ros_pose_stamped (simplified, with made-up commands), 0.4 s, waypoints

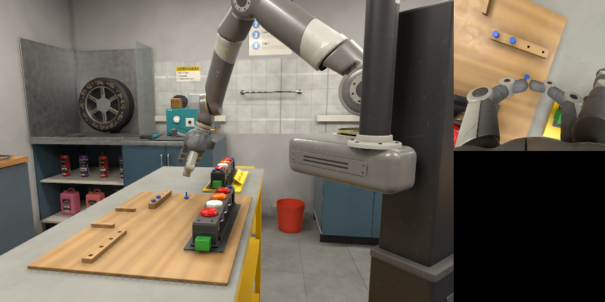R 661 192 107, 23 28 -93, 89 -46 8, 1, tips 0 -15 158, 30 125 157, 0 9 160, -30 124 157. Base. Camera -388 689 369, 83 -54 -15, -55 -84 -1
pose: {position: {x: 0.6609, y: 0.1923, z: 0.1072}, orientation: {x: -0.835, y: -0.518, z: -0.175, w: 0.059}}
gripper: {position: 0.0008}
thumb: {thumb_x: 0.0000, thumb_y: -0.0149, thumb_z: 0.1582}
index: {index_x: 0.0303, index_y: 0.1246, index_z: 0.1569}
middle: {middle_x: 0.0000, middle_y: 0.0092, middle_z: 0.1601}
ring: {ring_x: -0.0303, ring_y: 0.1242, ring_z: 0.1568}
base: {forward: 0.0000, left: 0.0000, turn_left: 0.000}

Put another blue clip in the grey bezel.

pose: {position: {x: 0.6589, y: 0.1841, z: 0.1031}, orientation: {x: -0.800, y: -0.503, z: -0.299, w: 0.137}}
gripper: {position: 0.0003}
thumb: {thumb_x: 0.0000, thumb_y: -0.0109, thumb_z: 0.1575}
index: {index_x: 0.0303, index_y: 0.1230, index_z: 0.1580}
middle: {middle_x: 0.0000, middle_y: 0.0055, middle_z: 0.1595}
ring: {ring_x: -0.0303, ring_y: 0.1232, ring_z: 0.1578}
base: {forward: -0.0002, left: 0.0000, turn_left: 0.000}
